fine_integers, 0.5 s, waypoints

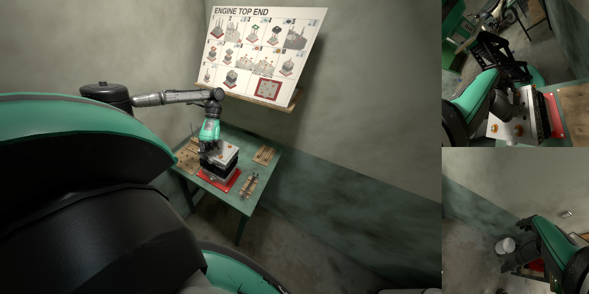R 377 -440 493, 0 0 -100, 100 0 0, 96, tips 15 -12 123, 21 106 124, 4 106 125, -13 107 122, -28 104 102. L 337 394 189, 1 -1 -100, 87 49 0, 3, tips 18 -33 106, 18 -58 108, 6 -45 63, -10 -42 56, -22 -42 51. Base. Head 43 45. Camera 63 55 641, 51 48 -71, 68 -73 -1
37727,-43993,49316,22213,22215,6,9600,1493,-1205,12306,2112,10564,12424,394,10632,12532,-1255,10668,12163,-2815,10435,10223,33703,39418,18865,15788,27047,-103,299,1798,-3341,10624,1847,-5814,10806,635,-4467,6297,-1039,-4214,5635,-2180,-4156,5114,0,0,0,7509,7844

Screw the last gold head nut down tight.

37798,-43976,49298,22215,22218,-2,9600,1492,-1200,12307,2112,10562,12425,393,10631,12533,-1256,10666,12164,-2816,10434,10224,33814,39363,18743,15823,27020,-121,559,1811,-3134,10637,1875,-6015,10820,637,-4472,6292,-1061,-4234,5623,-2136,-4157,5097,-2,-7,0,7510,7841
